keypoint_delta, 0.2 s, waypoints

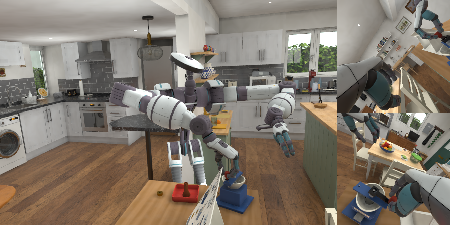R 237 504 1022, 1 99 10, 83 5 -56, 12, tips 22 41 153, 34 74 154, 9 72 155. L 555 462 1112, 18 82 -55, 29 49 82, 45, tips 22 -25 153, 34 -91 154, 9 -91 155. Base. Camera 691, -1 20 98, 100 5 0

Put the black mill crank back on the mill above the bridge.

R500502502512501489493499502t499513496i499493498m499493497 L500500500502502504499498496t500500500i500500500m500500500 B500500500
